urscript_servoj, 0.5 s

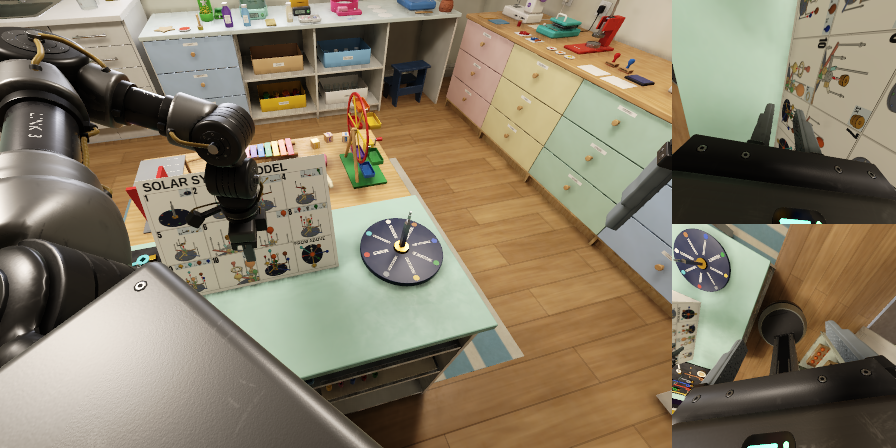R joints 156 10 -133 109 -42 52 -173, 442 -120 471, 0 0 -100, 0 -100 0, 110. L joints 113 70 -133 132 -72 -7 105, 330 440 143, -5 4 -100, 69 72 0, 27. Torso joints 749. Base. Head 36 48. Camera 115 46 683, 54 39 -74, 59 -81 0
servoj([2.7153, 0.1693, -2.3226, 1.9068, -0.7265, 0.9123, -3.0121]) # right
rq_move(0) # right
servoj([1.9731, 1.2171, -2.3170, 2.3045, -1.2637, -0.1179, 1.8281]) # left
rq_move(192) # left
set_torso([0.749])
set_base([0.000, 0.000, 0.0000])
set_head([0.6288, 0.8386])

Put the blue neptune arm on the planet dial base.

servoj([2.7132, 0.1695, -2.3254, 1.9103, -0.7228, 0.9069, -3.0103]) # right
servoj([1.7378, 1.7247, -2.0414, 2.3567, -1.4408, -0.2689, 1.0039]) # left
set_torso([0.751])
set_base([0.000, 0.000, 0.0004])
